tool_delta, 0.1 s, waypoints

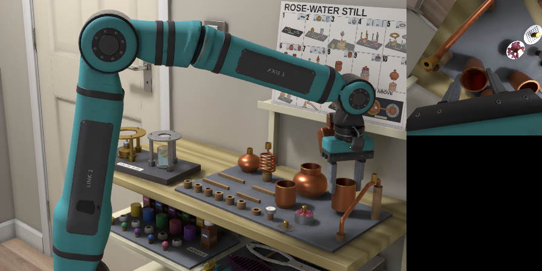R 335 523 1288, 0 100 0, -97 0 -23, 54. Camera 598, 0 29 96, 100 0 0

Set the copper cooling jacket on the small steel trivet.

R460539452500500500488
